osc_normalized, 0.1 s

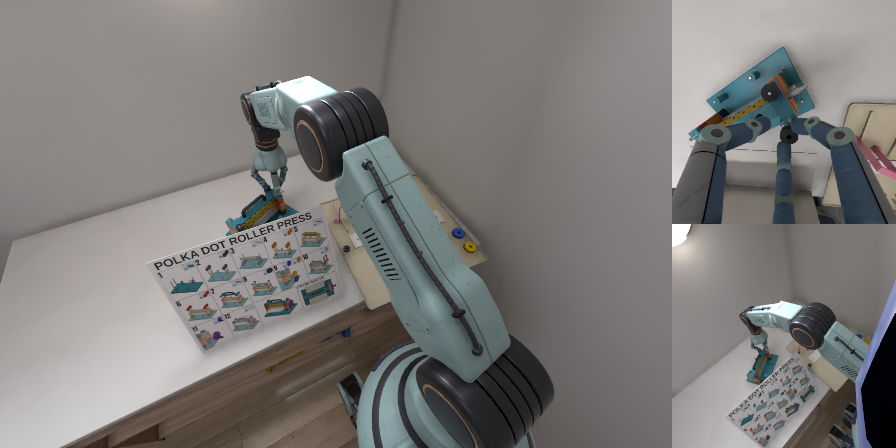R 627 105 147, -2 8 -100, -55 -84 -5, 27, tips 0 -26 147, 17 9 147, -17 10 148. Base. Head -26 54. Camera 37 178 732, 52 -25 -81, -44 -90 0

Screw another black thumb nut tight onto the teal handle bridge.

[0.002, 0.003, -0.006, 0.000, 0.000, 0.000, 0.83, 0.000, 0.000, 0.000, 0.000, 0.000, 0.000, 0.000, 0.000, 0.000, 0.000, 0.000, 0.000, 0.000, 0.000]
